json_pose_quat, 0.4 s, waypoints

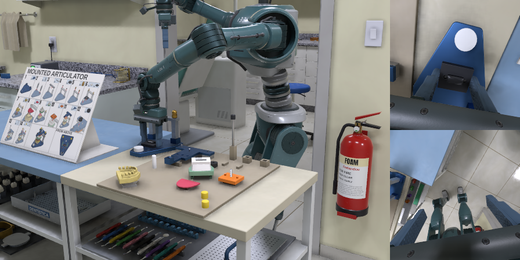R 398 -124 1191, 0 0 -100, 0 -100 0, 110. L 460 237 892, 0 -1 -100, 77 -64 0, 54. Base. Camera 416 1707 1332, -7 -96 -26, -100 8 -2
{"right": {"position": [0.398, -0.124, 1.191], "rotation": [0.000, -1.000, 0.000, 0.000], "gripper": 0.110}, "left": {"position": [0.460, 0.237, 0.892], "rotation": [0.002, 0.905, 0.426, -0.001], "gripper": 0.054}, "base": [0.000, 0.000, 0.000]}

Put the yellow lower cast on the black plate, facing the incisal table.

{"left": {"position": [0.461, 0.237, 0.897], "rotation": [0.002, 0.904, 0.428, -0.001], "gripper": 0.063}}
